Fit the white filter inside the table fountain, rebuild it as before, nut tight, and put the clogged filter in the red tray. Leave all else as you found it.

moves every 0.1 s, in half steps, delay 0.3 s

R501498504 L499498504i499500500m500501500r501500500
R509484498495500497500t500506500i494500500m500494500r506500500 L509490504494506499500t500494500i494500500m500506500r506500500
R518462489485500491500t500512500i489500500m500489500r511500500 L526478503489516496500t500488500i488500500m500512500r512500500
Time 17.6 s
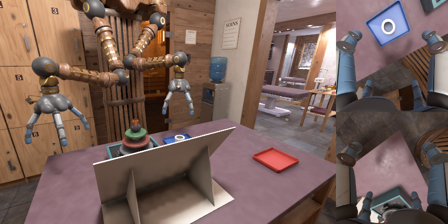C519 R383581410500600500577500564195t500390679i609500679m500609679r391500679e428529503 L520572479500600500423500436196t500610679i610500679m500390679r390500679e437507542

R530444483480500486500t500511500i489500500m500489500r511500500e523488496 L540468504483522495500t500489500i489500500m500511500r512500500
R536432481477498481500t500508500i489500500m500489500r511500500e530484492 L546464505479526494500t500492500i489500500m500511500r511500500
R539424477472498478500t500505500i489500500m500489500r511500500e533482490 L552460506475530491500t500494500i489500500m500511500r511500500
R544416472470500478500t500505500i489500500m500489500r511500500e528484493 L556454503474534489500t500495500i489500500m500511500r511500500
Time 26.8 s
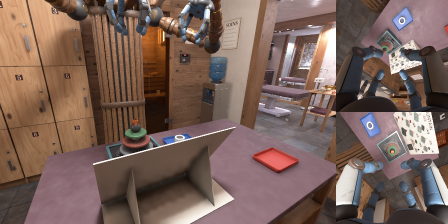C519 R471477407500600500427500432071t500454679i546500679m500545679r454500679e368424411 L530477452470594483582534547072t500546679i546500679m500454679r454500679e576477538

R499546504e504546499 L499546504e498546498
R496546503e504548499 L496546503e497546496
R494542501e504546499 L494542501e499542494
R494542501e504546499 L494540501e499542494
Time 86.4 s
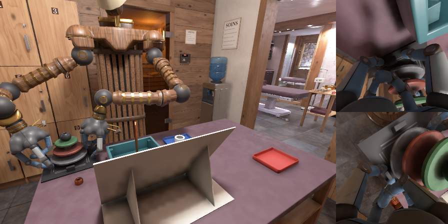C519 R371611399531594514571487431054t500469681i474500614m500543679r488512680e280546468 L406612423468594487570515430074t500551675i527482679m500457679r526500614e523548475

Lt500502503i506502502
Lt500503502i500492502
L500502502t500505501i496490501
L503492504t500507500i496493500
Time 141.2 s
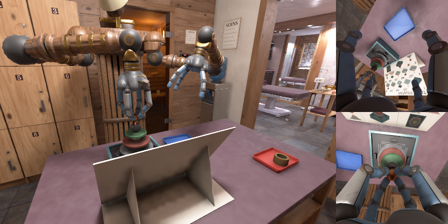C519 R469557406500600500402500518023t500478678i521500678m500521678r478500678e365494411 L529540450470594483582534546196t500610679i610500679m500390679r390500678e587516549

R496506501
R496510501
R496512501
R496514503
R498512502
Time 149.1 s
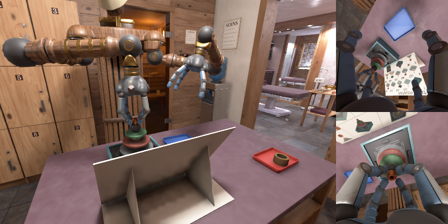C519 R469561406500600500414500551037t500472679i528500678m500528679r472500679e365497411 L528540450470594483582534546196t500610679i610500679m500390679r390500678e587515550

hold
hold
Rt500504501i496500501m500495500r505500500
hold
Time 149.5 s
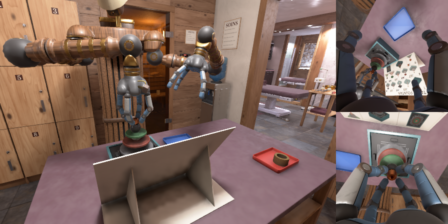C519 R469562406500600500401500517037t500472679i528500678m500528679r472500679e365497411 L529540450470594483582534546196t500610679i610500679m500390679r390500678e587515550

Rt500505500i495500500m500494500r506500500
Rm500497499r503500499
Rt500507497i491500496m500491496r508500496
R496498501500508500500t500513493i482500490m500483490r517500490
R496498501500542500500t500515492i480500489m500480489r520500489e504498499
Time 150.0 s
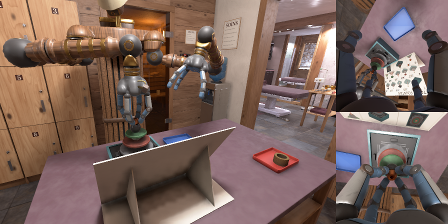C519 R469562406500600500402500518028t500476679i524500679m500524679r476500679e365497411 L529540450470594483582534546196t500610679i610500679m500390679r390500678e587515550

R496496503500576498500
R496496503498590498500t500514492i481500489m500480489r520499489e504500499
R496496501500592500500t500516491i478500487m500478487r522499487
R498496500500590500500t500518490i475501485m500475485r525499485e508500499
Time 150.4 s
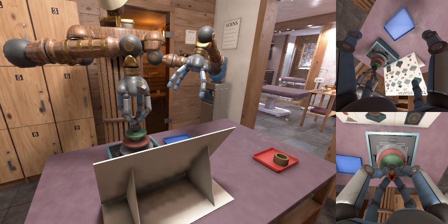C519 R469562406500600500405499532022t500479678i521500678m500520678r479501678e365497411 L529540450470594483582534546196t500610679i610500679m500390679r390500678e587515550

R496496501500590500500t500519489i474501484m500474484r526499484
R496496501500592500500e506498499
R496496501500592500500
R496496501500590500500e506498499
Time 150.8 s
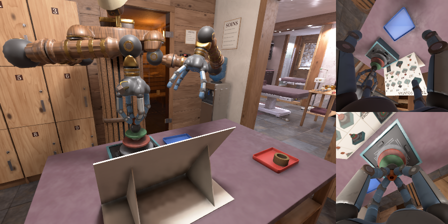C519 R469562406500600500448500585021t500479678i521500678m500520678r479501678e365497411 L529540450470594483582534546196t500610679i610500679m500390679r390500678e587515550

R496496501500590500500
R496496501500592500500e506500499
R496496501500592500500
R496496501500590500500e506500499
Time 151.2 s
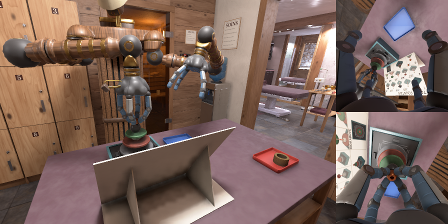C519 R469562406500600500516500599021t500479678i520500678m500520678r479501678e365497411 L529540450470594483582534546196t500610679i610500679m500390679r390500678e587515550

R496496501500590500500
R496496503500592500500e504498499
R496496503500592500500
R496496501500590500500e504500499
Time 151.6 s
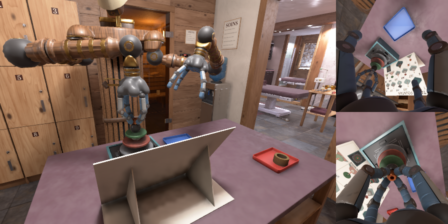C519 R469562406500600500576500565021t500479678i521500678m500520678r479501677e365497411 L529540450470594483582534546196t500610679i610500679m500390679r390500678e587515550

R496496501500590500500
R496496503500592500500e504498499
R496496503500592500500 Le499508494
R496496503500590500500
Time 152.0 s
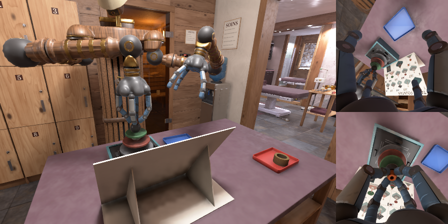C519 R469562406500600500600500499021t500479678i521500678m500520678r480501677e365497411 L529540450470594483582534546196t500610679i610500679m500390679r390500678e587515550

R496496501500590500500e500502500
R496496503500590498500
R496496503500592500500m498474484r525498485e502496500 Le499502494
R496496503500592500500
